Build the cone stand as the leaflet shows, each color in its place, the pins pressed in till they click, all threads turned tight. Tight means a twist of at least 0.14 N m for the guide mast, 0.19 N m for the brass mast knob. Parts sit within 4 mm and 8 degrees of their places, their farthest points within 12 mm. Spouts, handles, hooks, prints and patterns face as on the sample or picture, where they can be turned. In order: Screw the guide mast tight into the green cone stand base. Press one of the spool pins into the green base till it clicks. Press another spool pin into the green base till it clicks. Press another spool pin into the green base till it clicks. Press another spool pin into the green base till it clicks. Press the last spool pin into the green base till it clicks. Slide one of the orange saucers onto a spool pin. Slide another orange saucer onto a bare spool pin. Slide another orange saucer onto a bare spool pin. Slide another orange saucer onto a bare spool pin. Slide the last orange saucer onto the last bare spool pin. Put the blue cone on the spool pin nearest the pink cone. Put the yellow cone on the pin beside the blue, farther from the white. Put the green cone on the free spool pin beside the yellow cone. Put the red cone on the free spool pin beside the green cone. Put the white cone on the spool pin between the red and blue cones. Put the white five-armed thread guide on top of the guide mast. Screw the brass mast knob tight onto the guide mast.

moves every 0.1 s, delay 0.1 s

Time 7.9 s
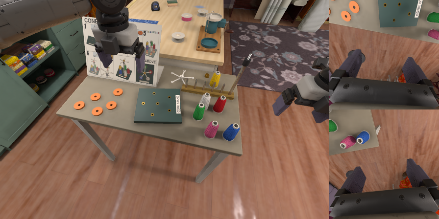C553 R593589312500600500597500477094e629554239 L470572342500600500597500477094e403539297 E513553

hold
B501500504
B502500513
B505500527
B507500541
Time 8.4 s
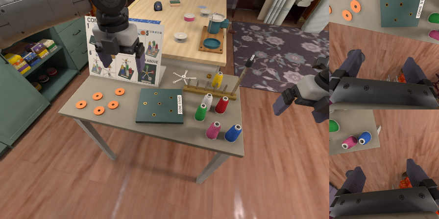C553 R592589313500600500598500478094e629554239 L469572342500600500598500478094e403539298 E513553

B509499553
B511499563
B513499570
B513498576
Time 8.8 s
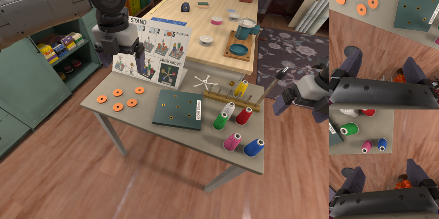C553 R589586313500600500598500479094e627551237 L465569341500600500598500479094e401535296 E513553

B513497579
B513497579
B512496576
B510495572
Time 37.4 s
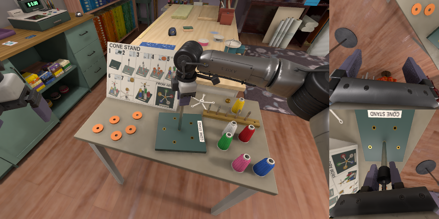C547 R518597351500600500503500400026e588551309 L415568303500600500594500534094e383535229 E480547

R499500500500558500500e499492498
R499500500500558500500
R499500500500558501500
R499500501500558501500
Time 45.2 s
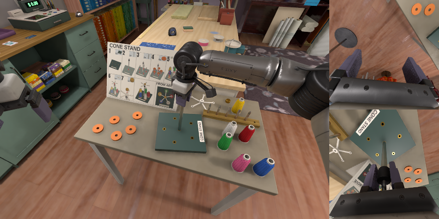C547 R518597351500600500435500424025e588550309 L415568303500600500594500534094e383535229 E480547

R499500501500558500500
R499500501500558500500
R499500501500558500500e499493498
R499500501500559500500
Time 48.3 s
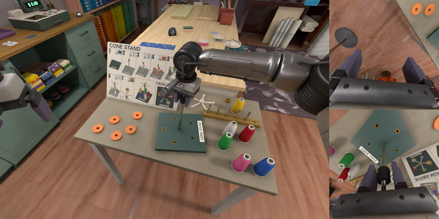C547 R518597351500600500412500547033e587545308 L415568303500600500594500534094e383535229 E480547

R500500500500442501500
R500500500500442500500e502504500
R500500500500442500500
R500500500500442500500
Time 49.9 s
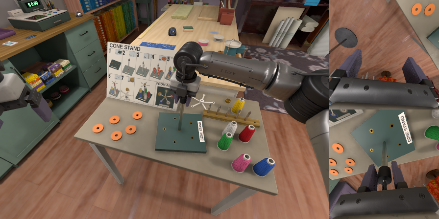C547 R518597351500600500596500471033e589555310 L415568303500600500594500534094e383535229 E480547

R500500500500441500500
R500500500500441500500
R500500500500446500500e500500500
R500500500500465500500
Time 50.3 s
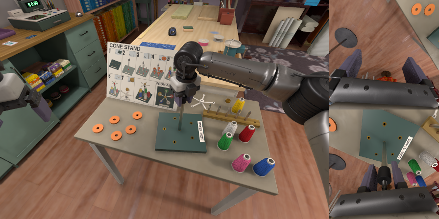C547 R518597351500600500586500552033e589557310 L415568303500600500594500534094e383535229 E480547

hold
hold
R500500500500500499488
hold
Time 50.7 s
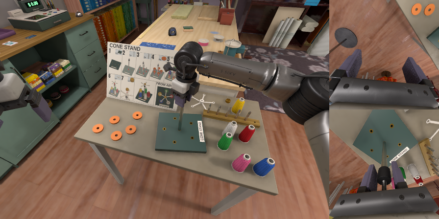C547 R518597351500600500566500575033e589556310 L415568303500600500594500534094e383535229 E480547

R500500500500500500500
hold
hold
hold
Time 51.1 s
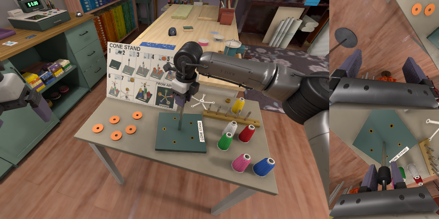C547 R518597351500600500566500575026e589556310 L415568303500600500594500534094e383535229 E480547

R500500500500504500500
R500500500500523500495
R500500500500544500500
R500500500500556500500
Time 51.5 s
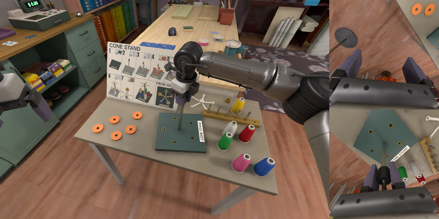C547 R518597351500600500575500566026e589556310 L415568303500600500594500534094e383535229 E480547

R500500500500558500500
R500500500500558500500e500494499
R500500500500558500500
R500500500500558500500
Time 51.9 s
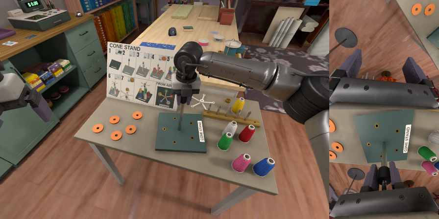C547 R518597351500600500600500492026e589555310 L415568303500600500594500534094e383535229 E480547

R500500500500558500500
R499500500500558500500
R499500500500559500500e498493499
R499500500500559500500
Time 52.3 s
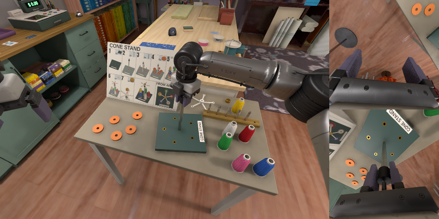C547 R518597351500600500561500421026e588554310 L415568303500600500594500534094e383535229 E480547

R499500500500558500500
R499500500500558500500
R499500500500558500500
R499500500500558500500e499494499
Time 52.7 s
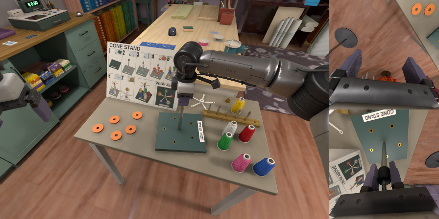C547 R518597351500600500483500402026e588551309 L415568303500600500594500534094e383535229 E480547

R499500501500558500500
R499500501500559500500
R499500501500559500500e498492498
R499500501500558500500
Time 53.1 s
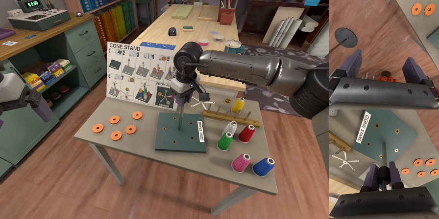C547 R518597351500600500415500447026e588549309 L415568303500600500594500534094e383535229 E480547

R499500501500558500500
R499500501500558500500
R500500501500558500500
R500500501500558500500e499492498
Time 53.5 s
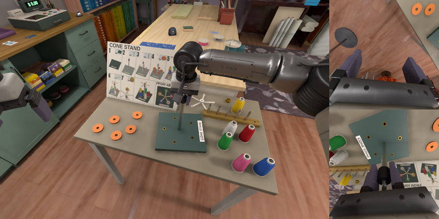C547 R518597351500600500404500526026e587546308 L415567303500600500594500534094e383535229 E480547

R500500501500559500500
R500500501500559500500
R500500501500558500500
R500500501500558500500e497491498
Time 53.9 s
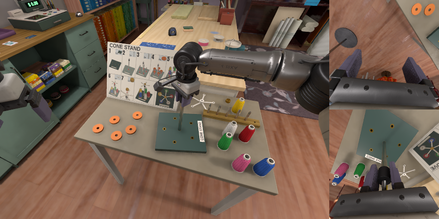C547 R518597351500600500455500589026e587544308 L415568303500600500594500534094e383535229 E480547

R500500500500555500500
R500500500500536500500
hold
hold
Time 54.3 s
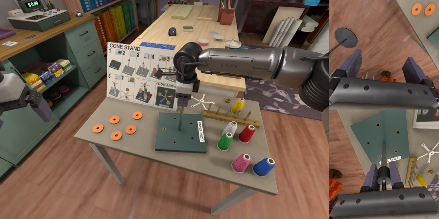C547 R518598351500600500523500597026e586541307 L415568303500600500594500534094e383535229 E480547

R500500500500500500500
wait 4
R500500500500500500510
R500500500500500500508
hold
hold
R500500500500493500500
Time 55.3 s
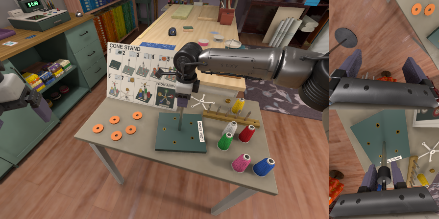C547 R518598351500600500524500597036e586541307 L415568303500600500594500534094e383535229 E480547

R500500500500477500500
R500500500500462500500
R500500500500456500500
R500500500500455500500
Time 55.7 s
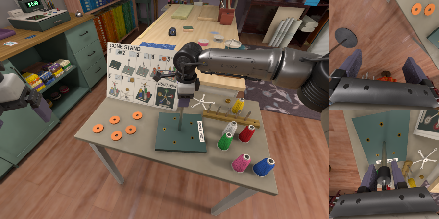C547 R518597351500600500495500600034e586542307 L415568303500600500594500534094e383535229 E480547

R500500500500455500500
R500500500500461500500
R500501500500478500500
hold
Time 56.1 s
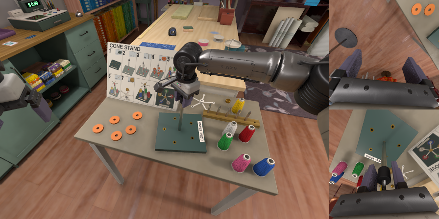C547 R518598351500600500438500578034e587545308 L415568303500600500594500534094e383535229 E480547

R500500500500499500500
R500500500500500500488
hold
hold
hold
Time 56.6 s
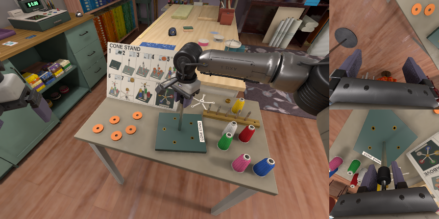C547 R518598351500600500433500574034e587545308 L415568303500600500594500534094e383535229 E480547

hold
hold
R500500500500503500500
R500500500500511500495
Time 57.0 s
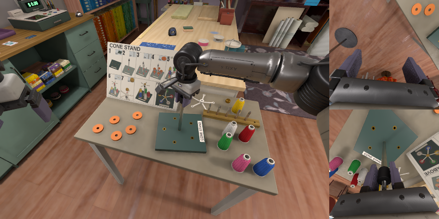C547 R518598351500600500433500574026e587545308 L415568303500600500594500534094e383535229 E480547

R500500500500519500500e499493498
R500500501500525500500
R500500500500525500500
R499500500500524500500
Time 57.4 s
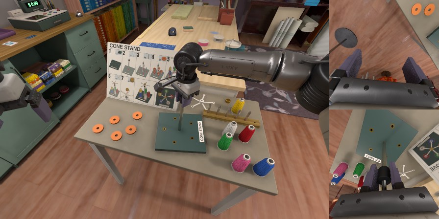C547 R518598351500600500448500586026e587544308 L415568303500600500594500534094e383535229 E480547

R500500500500525500500
R500500500500525500500
R501500500500521500500
R500500500500513500500
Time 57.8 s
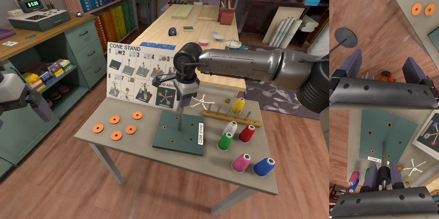C547 R518598351500600500476500597026e586543308 L415568303500600500594500534094e383535229 E480547

R501500500500507500500
hold
hold
R501500500500502500516
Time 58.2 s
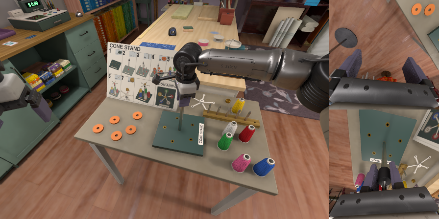C547 R518598351500600500486500599026e586543307 L415568303500600500594500534094e383535229 E480547

hold
hold
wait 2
R499499500
R499496500
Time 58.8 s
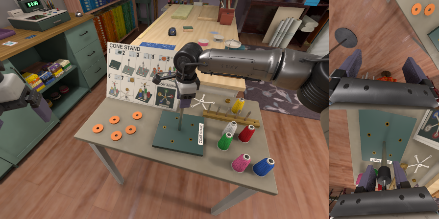C547 R518598351500600500487500599042e587543307 L415568303500600500594500534094e383535229 E480547

R500488500
R500479500
R500470500
R505471502500501501500
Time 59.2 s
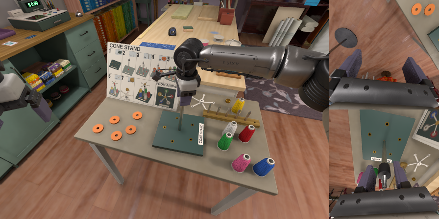C547 R518593351500600500487500599042e586541307 L415568303500600500594500534094e383535229 E480547

R518486506500502502500
R531504511500502503483
R540519514499502503500
R544526515499503504500
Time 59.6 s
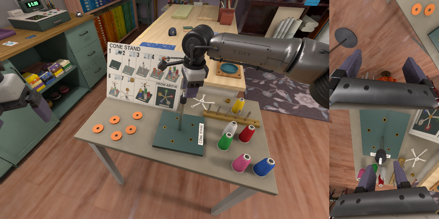C547 R525587353497600500489500599042e592539305 L415568303500600500594500534094e383535229 E480547

R546529516500503504500
R547530516500503504500
R546530516500503504500e527518492
R546530516500503504500e525517491
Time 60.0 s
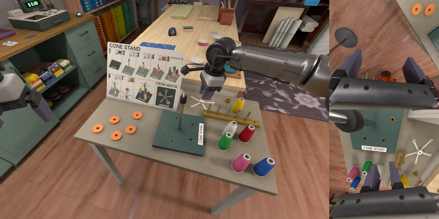C547 R543598360492600499493500600025e605548302 L415568303500600500594500534094e383535229 E480547

R546529516500503505500e522517492
R545530516500503505500
R545530516500504504500
R542528515500503503500
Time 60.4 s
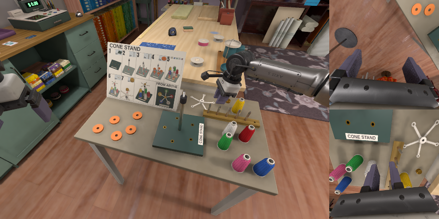C547 R562611366485599499498500600025e614555299 L415568303500600500594500534094e383535229 E480547

R536525513500502503500
R528521510500502503500
R518516506
R509510503501501501500
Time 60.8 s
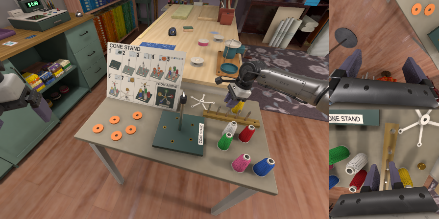C547 R577621372480598500501501600025e618562298 L415568303500600500594500534094e383535229 E480547

R503505501
hold
hold
hold
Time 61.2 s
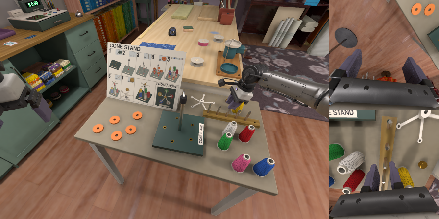C547 R580624372479598501502500600025e619564297 L415568303500600500594500534094e383535229 E480547

R500508501
R500516501
R500524500
R500526500
R500523500
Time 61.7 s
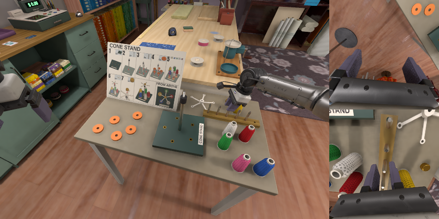C547 R580630373479598501502500600025e618566298 L415568303500600500594500534094e383535229 E480547

R500515500
R500506500
R500502500
hold
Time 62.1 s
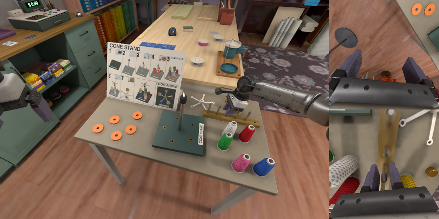C547 R580637373479598501502500600025e617569299 L415568303500600500594500534094e383535229 E480547

R500500500500500500475
hold
hold
hold
hold
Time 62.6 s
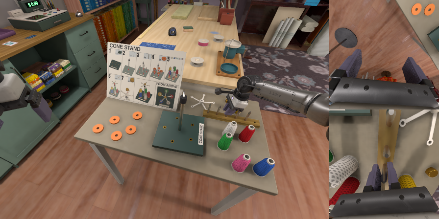C547 R580637373479598501502500600013e617569299 L415568303500600500594500534094e383535229 E480547

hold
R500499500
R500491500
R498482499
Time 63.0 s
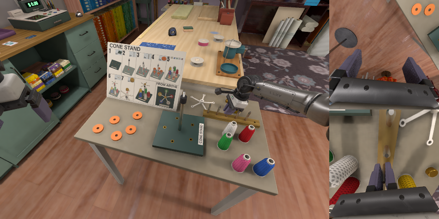C547 R580636373479598501502500600010e617569299 L415568303500600500594500534094e383535229 E480547

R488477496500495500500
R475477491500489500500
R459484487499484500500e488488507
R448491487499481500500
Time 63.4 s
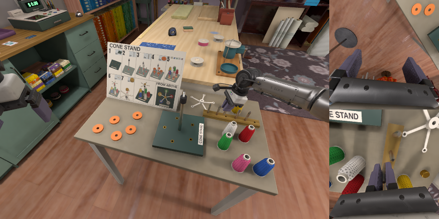C547 R573627370479598499492500600011e617565298 L415568303500600500594500534094e383535229 E480547

R443497490500480500500
R442500494500480500500
R442502498500481500500
R442502501500481500500
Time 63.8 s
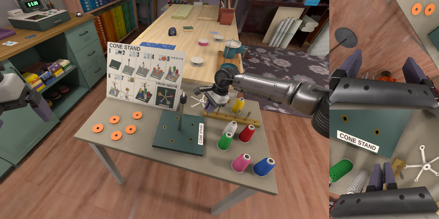C547 R550626367481598492464500593010e607563304 L415568303500600500594500534094e383535229 E480547

R443504504500481501500
R444506505500481501500
R451507505500484500500
R459506503500487500500
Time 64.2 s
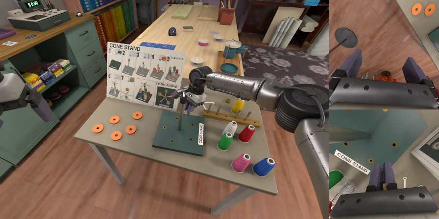C547 R526628368483598487441500580010e587566312 L415568303500600500594500534094e383535229 E480547

R472505501500491500500
R482503500501494500500
R492501500501497500500
hold
